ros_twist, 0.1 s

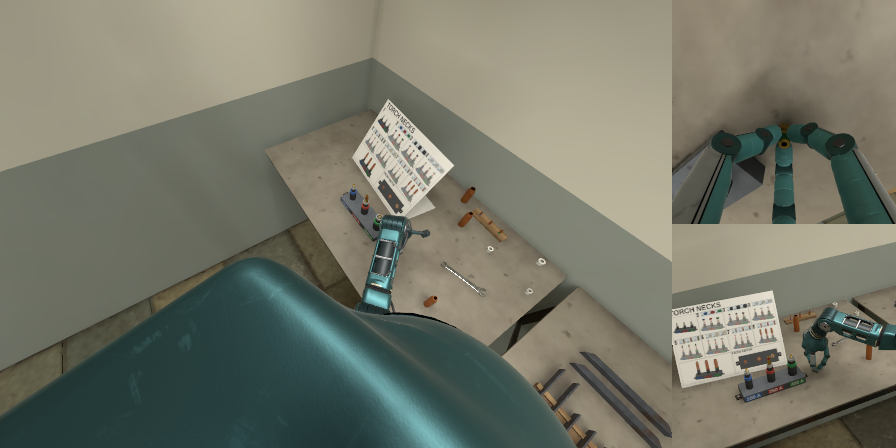R 480 217 32, 0 0 -100, -98 -20 0, 8, tips 0 -12 153, 11 6 153, -11 6 154. Base. Camera 74 53 817, 34 40 -85, 76 -65 0

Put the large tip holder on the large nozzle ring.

twist: {linear: {x: 0.043, y: 0.050, z: 0.136}, angular: {x: 0.00, y: 0.00, z: 0.00}}
gripper: {position: 0.000}
thumb: {thumb_x: 0.000, thumb_y: 0.033, thumb_z: -0.017}
index: {index_x: -0.041, index_y: -0.021, index_z: -0.022}
middle: {middle_x: 0.042, middle_y: -0.021, middle_z: -0.027}
cmd_vel: {linear: {x: 0.000, y: 0.000}, angular: {z: 0.00}}
